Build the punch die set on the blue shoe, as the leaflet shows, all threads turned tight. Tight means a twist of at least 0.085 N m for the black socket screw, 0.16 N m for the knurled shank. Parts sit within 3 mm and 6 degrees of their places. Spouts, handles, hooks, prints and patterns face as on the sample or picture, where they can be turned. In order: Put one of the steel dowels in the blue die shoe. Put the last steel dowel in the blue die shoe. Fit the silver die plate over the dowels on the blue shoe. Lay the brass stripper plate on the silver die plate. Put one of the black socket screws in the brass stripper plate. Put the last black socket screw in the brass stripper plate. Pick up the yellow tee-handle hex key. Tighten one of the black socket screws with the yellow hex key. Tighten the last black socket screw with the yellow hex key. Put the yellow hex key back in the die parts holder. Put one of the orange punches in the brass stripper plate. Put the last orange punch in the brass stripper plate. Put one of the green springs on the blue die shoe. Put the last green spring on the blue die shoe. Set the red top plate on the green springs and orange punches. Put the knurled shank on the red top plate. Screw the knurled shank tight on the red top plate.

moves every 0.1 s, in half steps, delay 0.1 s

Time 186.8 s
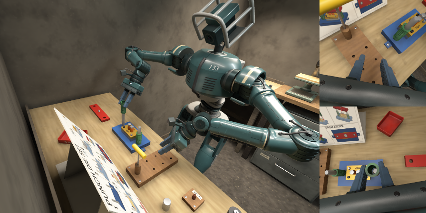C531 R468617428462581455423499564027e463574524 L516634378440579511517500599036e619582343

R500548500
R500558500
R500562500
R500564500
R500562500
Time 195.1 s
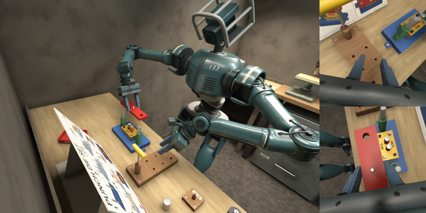C531 R483625433530589465424500435050e465572530 L516634378440579511517500599036e619582343

R524480432
R515484453
R505488476
hold
hold
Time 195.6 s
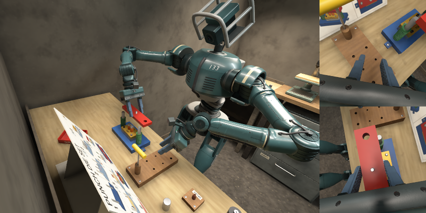C531 R487623420530589465424500435050e462572514 L516634378440579511517500599036e619582343

hold
hold
hold
R490494491
R479496480
R475498476
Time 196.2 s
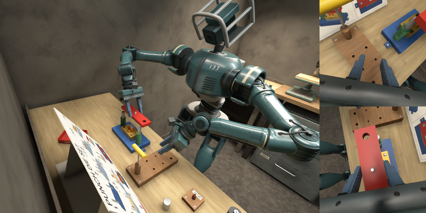C531 R486623418530589465424499435050e462572514 L516634378440579511517500599036e619582343

R476500479497500499500
R487504488
R495508498
R501510502
R501506502500500500500
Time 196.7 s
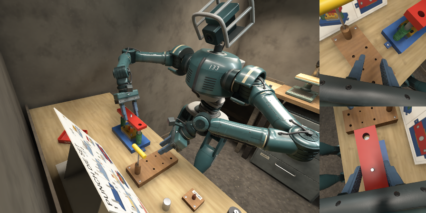C531 R482626415530588464424499435050e462574510 L516634378440579511517500599036e619582343

R501502502
hold
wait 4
R503492501
hold
hold
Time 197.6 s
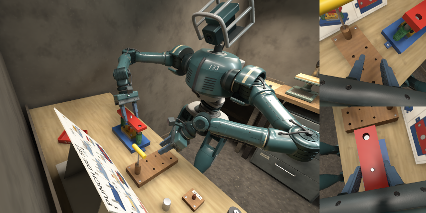C531 R482627415530589464424499435050e462574510 L516634378440579511517500599036e619582343

hold
R500504500
R500514500
R501522502
R501522502
R501520502
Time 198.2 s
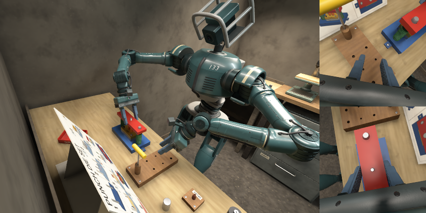C531 R482631415530588464424500435050e462576510 L516634378440579511517500599036e619582343

R501514502e500502496
R500506500e500498500
Re500498500
hold
hold
R502504499501500502510
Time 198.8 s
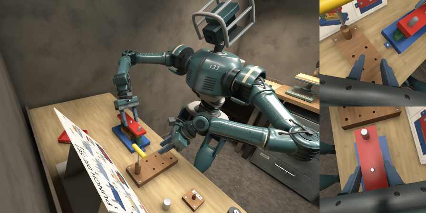C531 R482634415530588464424500435050e462577510 L516634378440579511517500599036e619582343

R502504499501500502508
R501504502500500500500
hold
hold
hold
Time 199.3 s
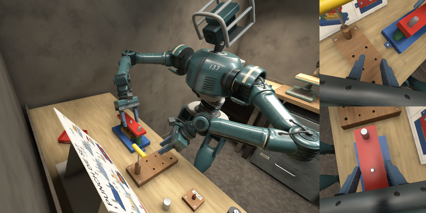C531 R482635415530588464424499435058e462577510 L516634378440579511517500599036e619582343

hold
hold
hold
R500502500
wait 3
R500478500 L501502482500494500511
R498456501 L504504462500486500500
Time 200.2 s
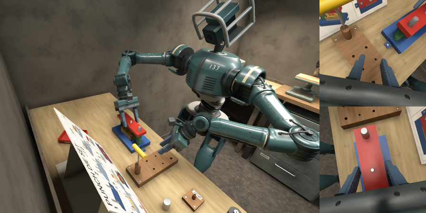C531 R482635415530589464424500435058e462577510 L516634378440579510516500599036e619582343

R492448501500504500500 L506504441501476502500
R480452504497508499500 L508506425499470503500
R463460509495516498500 L509508416499466503500
R444468512495524498500 L508508415501464502500
R428470514492530497500 L509508412501464502500
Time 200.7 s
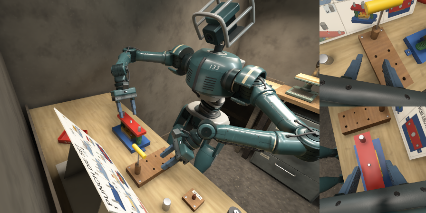C531 R476622416527587460419499442058e462573513 L518636360438578495491500600047e624582344

R421470517491534495500 L511508411498464501500e511492500
R419470518491536495500 L510506414498466501500e506494500
R419468518490536497500 L509506416499466503500
R419466518490536497500e505488528 L510508425501470502500
R419468518492534497500e505486524 L509510438500474500500
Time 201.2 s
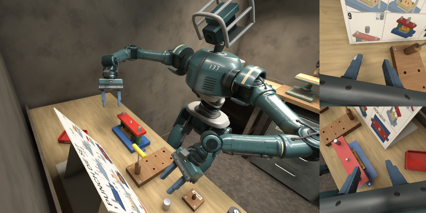C531 R455614421515583446404498470058e463572523 L520638337442577475460499592047e627582344

R421470517492534497500 L505518459498484501500
R425472518492532497500 L501526480498492501500
R441476513493524499500 L501520493500496500500
R461484510496516500500
R480492504497510499500
